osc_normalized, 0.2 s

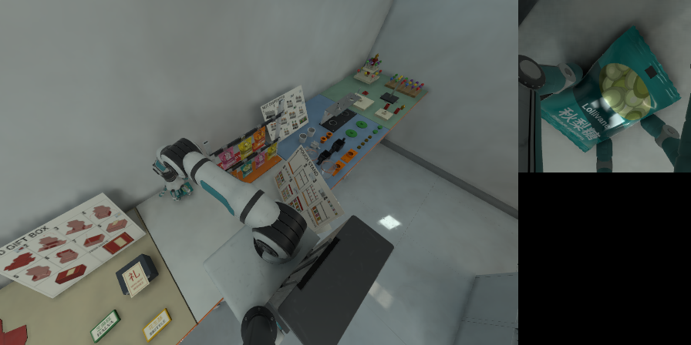R 698 140 20, 0 0 -100, -99 13 1, 77, tips 0 -46 147, 109 -35 133, 27 38 147, -28 38 147, -109 -35 133. Base. Camera -3 139 959, 42 -39 -82, -68 -73 0

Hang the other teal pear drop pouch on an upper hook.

[-0.006, -0.008, 0.138, -0.002, 0.001, -0.028, 0.08, 0.000, 0.000, 0.000, -0.006, -0.002, -0.001, -0.009, -0.006, 0.000, 0.009, -0.005, 0.000, 0.000, 0.000, 0.000, 0.000, 0.000, 0.000]
